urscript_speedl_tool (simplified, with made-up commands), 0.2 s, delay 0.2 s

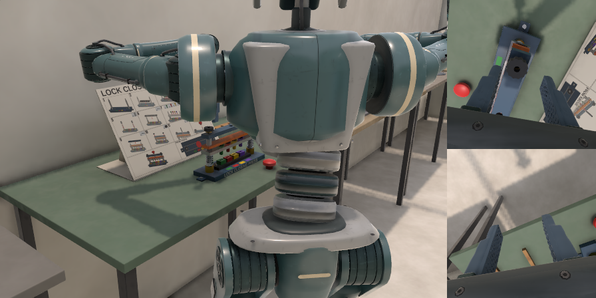R 368 314 1274, 0 100 0, -78 0 -62, 50. L -51 311 1190, 0 100 -1, -84 0 55, 50. Base. Camera 502, 0 33 94, 100 0 0

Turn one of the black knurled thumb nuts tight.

right: speedl(in_tool([-0.119, 0.186, -0.031, -0.01, 0.00, -0.19]), a=5)
right: rq_move(138)
left: speedl(in_tool([-0.038, 0.029, -0.038, -0.01, -0.03, -0.69]), a=5)
left: rq_move(140)
set_base([0.000, 0.000, 0.00])
